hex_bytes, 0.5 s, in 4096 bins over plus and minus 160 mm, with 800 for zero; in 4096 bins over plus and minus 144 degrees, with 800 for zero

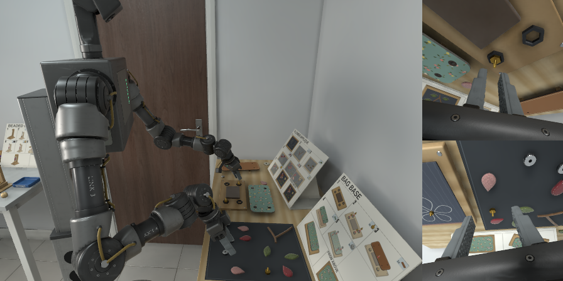R 50 604 650, 49 87 -6, -3 8 100, 55. L 131 648 1192, 40 89 22, -49 1 87, 18. Base. Camera 714, -1 34 94, 100 2 0

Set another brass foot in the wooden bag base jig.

48771AC1980782787DC0C7FF8037F8800800800D59800800800
